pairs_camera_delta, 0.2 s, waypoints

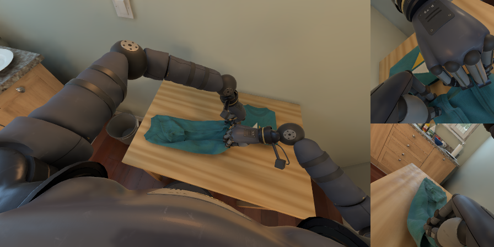R 183 90 595, -27 41 87, -93 -35 -13, 0, tips 14 45 123, 22 50 126, 3 51 127, -12 47 122, -28 49 109. L 203 -3 647, -17 45 88, -96 -28 -5, 0, tips 16 -37 125, 22 -52 126, 4 -52 127, -12 -47 122, -28 -49 110. Camera 1430, 0 -49 -87

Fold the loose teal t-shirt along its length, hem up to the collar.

R: position x=+12 y=+17 z=+19 rotation rx=+0.4 ry=-0.7 rz=+0.1 thumb thumb_x=+6 thumb_y=+37 thumb_z=-24 index index_x=-4 index_y=-24 index_z=-12 middle middle_x=+2 middle_y=-16 middle_z=-9 ring ring_x=+0 ring_y=+1 ring_z=+0 little little_x=+0 little_y=+1 little_z=+0 | L: position x=+8 y=+15 z=+23 rotation rx=+0.2 ry=-0.7 rz=+0.5 thumb thumb_x=+5 thumb_y=-44 thumb_z=-25 index index_x=-5 index_y=+27 index_z=-14 middle middle_x=+1 middle_y=+15 middle_z=-8 ring ring_x=+0 ring_y=-1 ring_z=+0 little little_x=+0 little_y=-1 little_z=+0
